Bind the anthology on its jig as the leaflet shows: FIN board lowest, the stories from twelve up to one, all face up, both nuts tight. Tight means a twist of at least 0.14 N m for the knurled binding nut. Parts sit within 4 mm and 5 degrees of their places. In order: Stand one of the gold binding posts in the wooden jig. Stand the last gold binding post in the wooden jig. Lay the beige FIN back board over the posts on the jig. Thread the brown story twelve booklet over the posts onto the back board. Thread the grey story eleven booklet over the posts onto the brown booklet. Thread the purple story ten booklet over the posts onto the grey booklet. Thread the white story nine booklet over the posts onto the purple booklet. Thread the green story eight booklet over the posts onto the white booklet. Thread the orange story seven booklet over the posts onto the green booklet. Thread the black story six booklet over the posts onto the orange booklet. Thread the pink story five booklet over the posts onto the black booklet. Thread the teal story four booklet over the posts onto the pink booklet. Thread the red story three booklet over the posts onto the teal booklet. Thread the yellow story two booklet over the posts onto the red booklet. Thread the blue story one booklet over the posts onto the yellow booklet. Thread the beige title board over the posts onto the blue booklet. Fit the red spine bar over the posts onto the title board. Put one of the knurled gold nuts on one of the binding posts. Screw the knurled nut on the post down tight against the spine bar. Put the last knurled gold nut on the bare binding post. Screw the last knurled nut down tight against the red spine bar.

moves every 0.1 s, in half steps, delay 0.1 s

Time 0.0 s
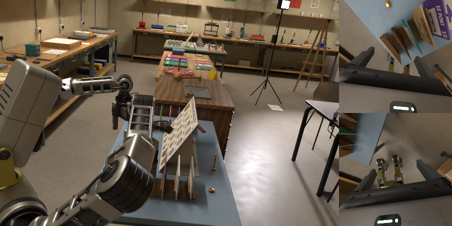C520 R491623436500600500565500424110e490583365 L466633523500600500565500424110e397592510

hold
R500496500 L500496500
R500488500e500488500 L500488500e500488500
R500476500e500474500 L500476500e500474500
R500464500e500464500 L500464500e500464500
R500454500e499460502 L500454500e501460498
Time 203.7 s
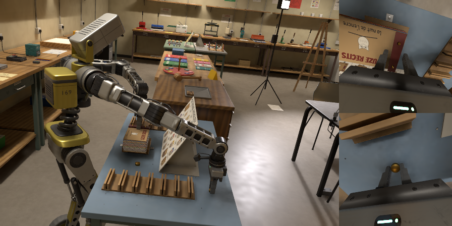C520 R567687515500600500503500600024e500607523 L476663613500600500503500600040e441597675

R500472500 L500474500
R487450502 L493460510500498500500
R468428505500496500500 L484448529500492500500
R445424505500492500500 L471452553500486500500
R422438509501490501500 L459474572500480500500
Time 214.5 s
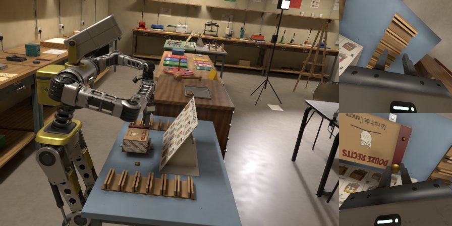C520 R485659613500600500466500594024e470613543 L479648680500600500467500594040e422593724

R500502498498616500500e500504504
R500502498498616500500
R500502498500614500500
R500502500500614500500
R500502500500616500500
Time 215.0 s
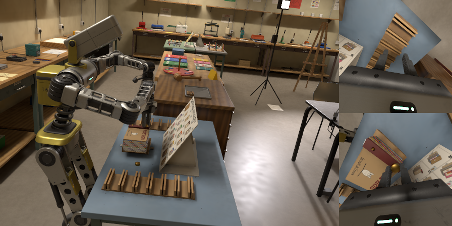C520 R485659613500600500569499573024e469616543 L479648680500600500467500594040e422593724

R500502500500608500500
R500502500500566500500
R500502500500522500500
R500502500500504500500
hold
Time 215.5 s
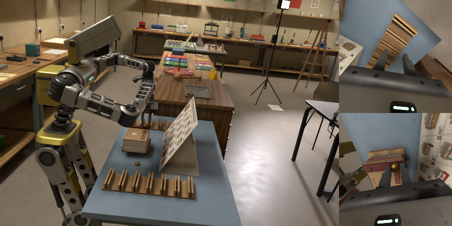C520 R485659613500600500600500507024e468619544 L479648680500600500467500594040e422593724

hold
R500502500500452500510
R500502500500406500500
R502502500500390500500
R502498500500390500500
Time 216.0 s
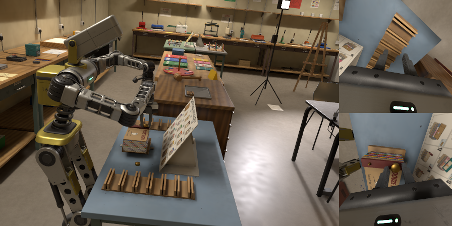C520 R485660613500600500591500540034e469618543 L480648680500600500467500594040e422593724

R500498500500392500500
R500498500500392500500
R500500502500390500500
R500500500500390500500
R500500500500392500500
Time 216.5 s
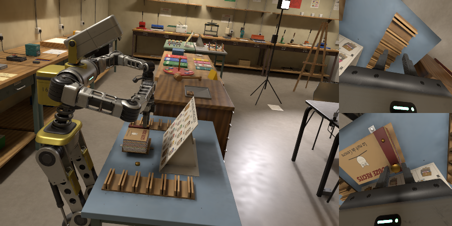C520 R485659613500600500510500599034e470612543 L479648680500600500467500594040e422593724

R500498500500392500500
R500500500500390500500
R500500500500390500500
R500500500500392500500
R500500502500392502500
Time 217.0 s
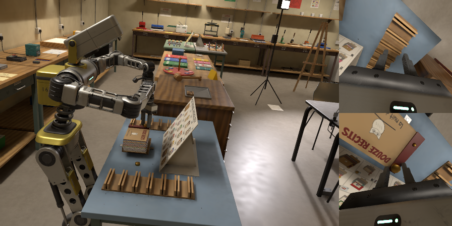C520 R485659613500600500419501559034e471608542 L480648680500600500467500594040e422593724

R500500500500392502500
R500500500502390500500
R500500500502390500500
R500500500500392500500
R500500500500392500500
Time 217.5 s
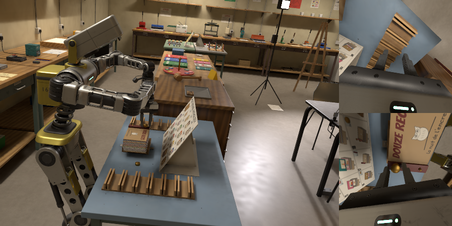C520 R485659613500600500408500460034e472606542 L479648680500600500467500594040e422593724

R498500500500390500500
R498500500500390500500
R500500500500392500500
R502498500500392500500
R500500500500390500500
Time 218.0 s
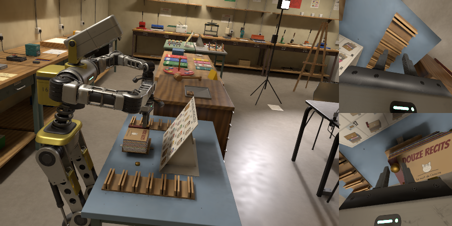C520 R485659613500600500488500401034e472603542 L479648680500600500467500594040e422593724

R500500500500390500500
R500500498500392500500
R500500498500392500500
R500500500500398500500
R500500500500436500500
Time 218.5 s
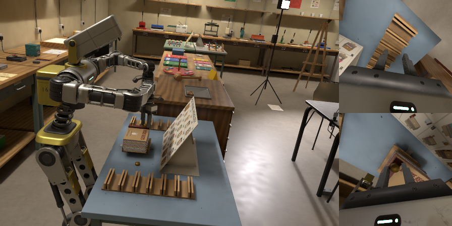C520 R485659613500600500580500440034e472602541 L479648680500600500467500594040e422593724

hold
R500500500
hold
R500500500498508500466
R500500500498546500500
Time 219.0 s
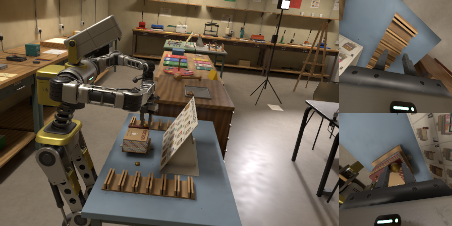C520 R485659613500600500594500465034e472601542 L479648680500600500467500594040e422593724

R500500500500588500500e498512498
R500500500500606500500
R500500500500608500500
R500500500500608498500
R502500500500610498500
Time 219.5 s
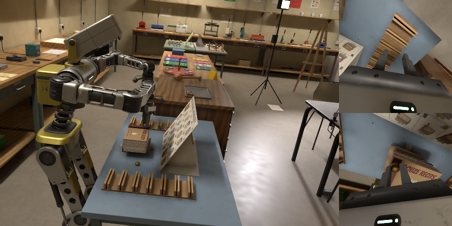C520 R485659613500600500543500410024e472603542 L479648680500600500467500594040e422593724

R502500500500610500500
R500500500500610500500
R500500500500608500500
R500500500500608500500
R500500500500610500500
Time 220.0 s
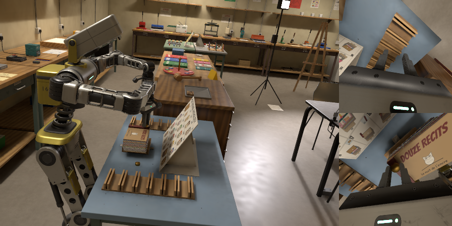C520 R485659613500600500444500417024e472605542 L480648680500600500467500594040e422593724

R500500500500610500500
R500500500498608500500
R500500500498608500500
R500502500500610500500
R502502500500610498500
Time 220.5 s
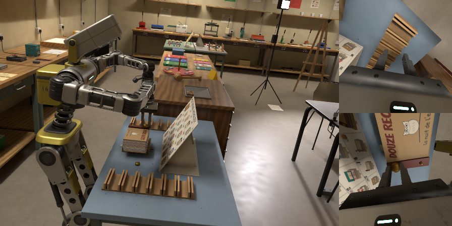C520 R485659613500600500400500507024e471607542 L480648680500600500467500594040e422593724

R502500500500608498500
R502500498500608500500e498516500
R500502498500610500500
R500502498498610500500
R500502498498610500500
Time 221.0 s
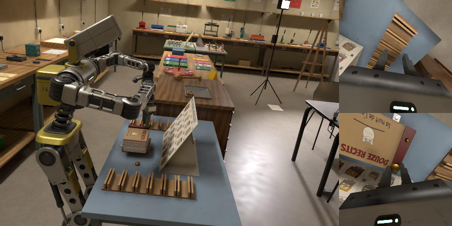C520 R485659613499600501456499590024e471610542 L479648680500600500467500594040e422593724

R500502498498610500500
R500502498498608500500
R500502498498608500500
R498502500498608500500e495520508
R498502500498610500500
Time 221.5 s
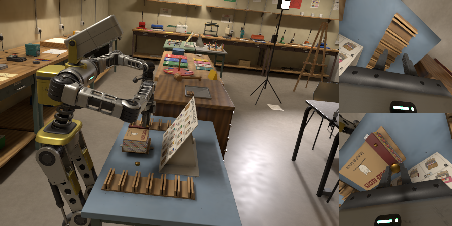C520 R485659613500600501555499583024e470613542 L480648680500600500467500594040e422593724

R500502500500610502500
R500502500500600502500
R500502500500562500500
R500502500500522500500
hold
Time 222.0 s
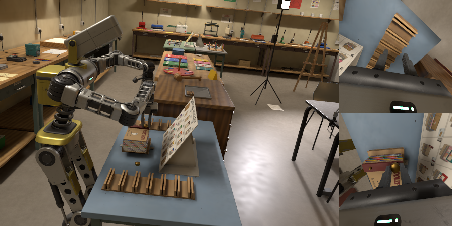C520 R485659613500600500600500509024e469618544 L479648680500600500467500594040e422593724

hold
R500500500500452500510
R500500500500406500500
R500500502500392500500
R500500502500392500500
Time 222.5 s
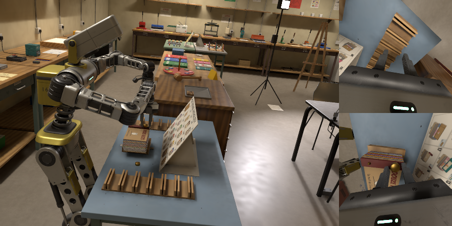C520 R485660613500600500591500541034e469616543 L480648680500600500467500594040e422593724

R500500500500390500500
R500500500500390500500
R500498500500392500500
R500500500500392500500
R500500500500390500500
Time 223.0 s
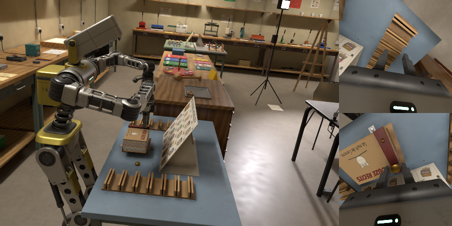C520 R485659613500600500510500599034e471611543 L480648680500600500467500594040e422593724

R500500500500390500500
R500498500502392500500
R500500500500392502500
R500500502500390500500
R500500502500390500500
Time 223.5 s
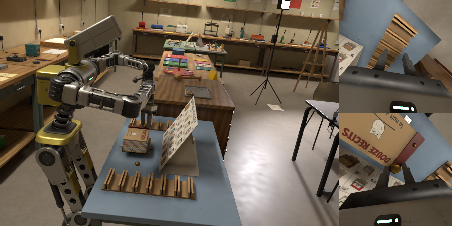C520 R485659613500600500419500559034e471608542 L479648680500600500467500594040e422593724

R500500500500392500500e500496498
R500500500500392500500
R500500500500390500500
R500500500500390502500
R500500500500392502500
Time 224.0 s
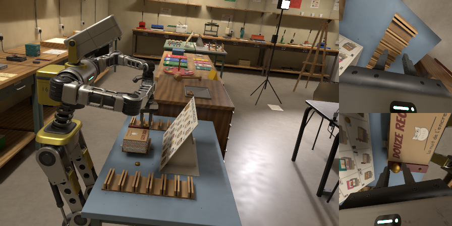C520 R485659613500600500409500459034e472606542 L480648680500600500467500594040e422593724

R498500500500392500500
R498500500500390500500
R500500500500390500500
R502500500500392500500
R500500498500392500500
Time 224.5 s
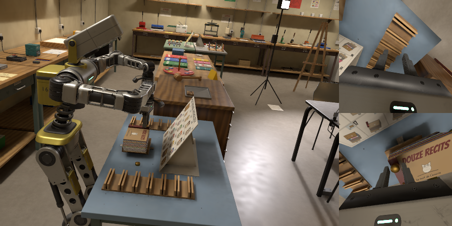C520 R485659613500600500489500401034e472603542 L479648680500600500467500594040e422593724

R500500498500392500500
R500500500500390502500
R500500500500390502500
R500500500500398500500
R500500500500438500500
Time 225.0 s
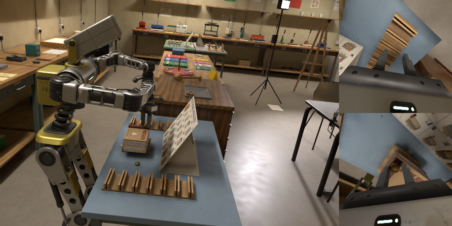C520 R485659613500600500581500441034e472602542 L480648680500600500467500594040e422593724

R500500500500480500500
hold
hold
R500500500500546500466
R500500500500592500500
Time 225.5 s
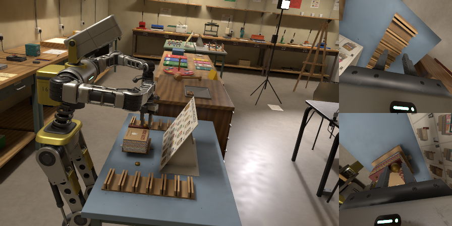C520 R485660613500600500594500465034e472601542 L479648680500600500467500594040e422593724

R500500500500608500500e498514498
R500500500500610500500
R500500500500610500500
R500500500500608500500
R500500500498608500500
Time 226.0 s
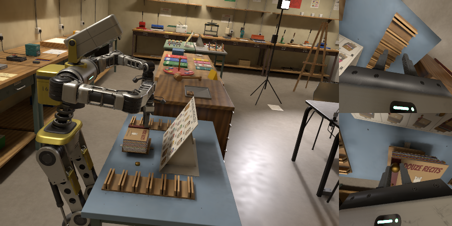C520 R485659613500600500524501403024e472604542 L479648680500600500467500594040e422593724

R500500500498610500500
R500500500498610500500
R500500498500610500500
R500500498500608500500
R500500500498608500500
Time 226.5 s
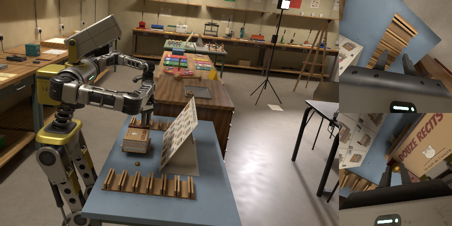C520 R485659613500600500428500431024e472605542 L480648680500600500467500594040e422593724

R500500500498610500500
R500500500500610500500
R502500500500610500500
R502500500500608500500
R500500500498608498500
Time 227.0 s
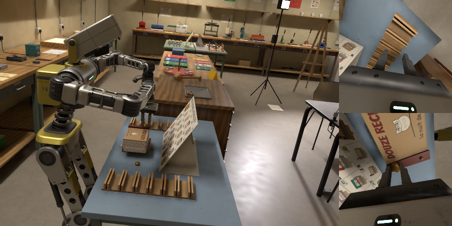C520 R485660613499600500404499527024e471607542 L479648680500600500467500594040e422593724

R500500498498610498500
R502502498500610498500e498518502
R502502498500610500500
R500500500498608500500
R500502500498608500500
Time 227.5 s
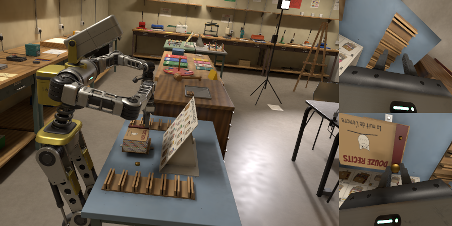C520 R485660613500600501475499597024e471611542 L479648680500600500467500594040e422593724

R500502498500610500500
R500502498500610500500
R500502500498608500500
R498502500498608500500
R498502500500610500500
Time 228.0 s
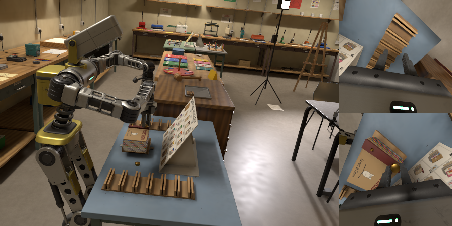C520 R485660613500600500571500570024e470614543 L479648680500600500467500594040e422593724

R500502500500602500500e493522505
R500502500500562500500
R500502500500522500500
hold
hold
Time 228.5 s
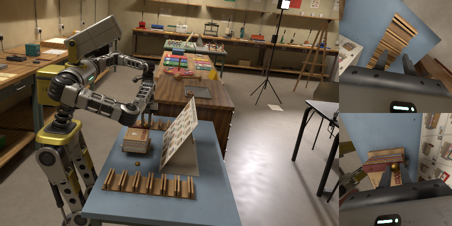C520 R485660613500600500600500508024e469618544 L479648680500600500467500594040e422593724

R500500500500452500510
R500500500500406500500
R502500502500392500500
R500500500500390500500
R500500500500390500500
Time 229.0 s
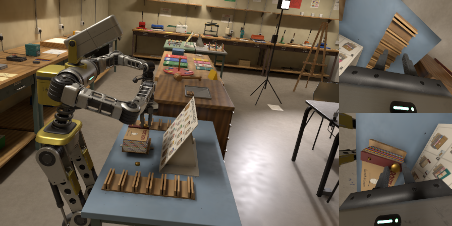C520 R485660613500600500581500559034e470615543 L479648680500600500467500594040e422593724

R500500500500392500500
R502498502502392500500
R500500500500390500500
R500500500500390500500
R500500500500392500500
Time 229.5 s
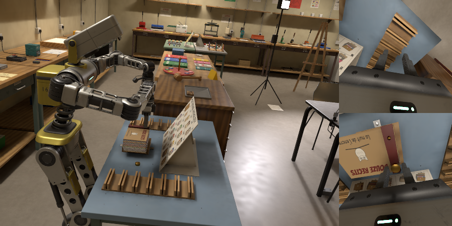C520 R485660613500600500489500599034e471611542 L480648680500600500467500594040e422593724

R500498500500392500500
R500500500500390500500
R500500500500390500500
R500500500500392500500
R498500500500392502500
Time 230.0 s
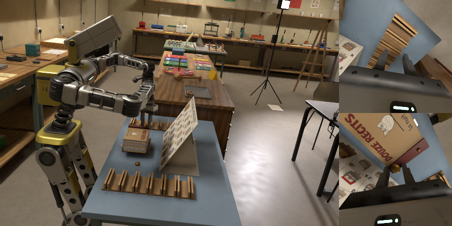C520 R485660613500600500409500540034e471607542 L479648680500600500467500594040e422593724

R498500500500390502500
R500500500500390500500
R500500500500392500500
R500500500500392500500
R500500500500390500500e500500500
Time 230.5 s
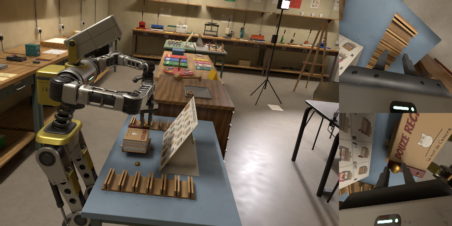C520 R485660613500600500419500441034e472604542 L479648680500600500467500594040e422593724

R500500500500390500500
R500500500500392502500
R500500500500392502500
R500500500500390500500
R500500500500390500500
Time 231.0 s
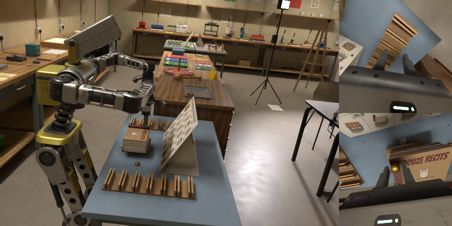C520 R485660613500600500510500400034e472603542 L480648680500600500467500594040e422593724

R500500500500392500500
R500500500500392500500
R500500500500398500500
R500500500500436500500
hold
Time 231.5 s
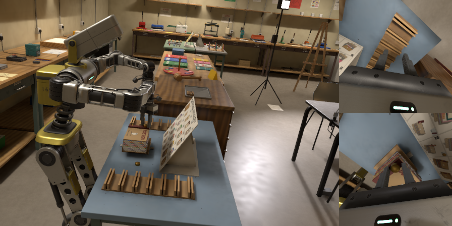C520 R485660613500600500590500457034e472601542 L479648680500600500467500594040e422593724

hold
hold
R500500500500546500466
R500500500500592500500
R500500500500608500500
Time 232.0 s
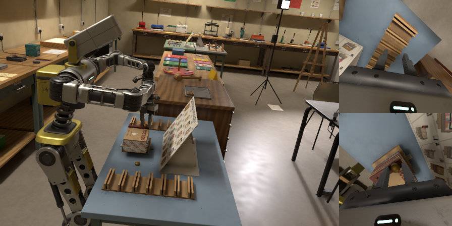C520 R485660613500600500588500453032e472601542 L479648680500600500467500594040e422593724

R500500500500610500500
R500500500500610500500
R500500500500610500500
R502500500500608500500e498514498
R502500498500608500500
